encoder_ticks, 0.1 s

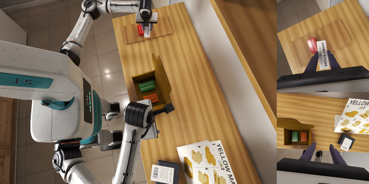R joints 126 35 -87 97 113 -105 65, 434 -151 1176, 20 0 -98, 0 -100 0, 60. L joints 106 64 -104 80 80 -92 92, 508 525 961, 6 28 -96, 97 -22 0, 39. Torso joints 338. Base. Camera 404 -234 1852, -3 33 -94, 99 -14 -8
3486,2450,1061,3150,3329,859,2787,60,3250,2781,869,2960,2958,1001,3090,39,338,0,0,2048

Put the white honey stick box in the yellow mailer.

3486,2450,1061,3150,3328,859,2787,60,3258,2819,887,3103,2960,984,3085,37,338,0,0,2048
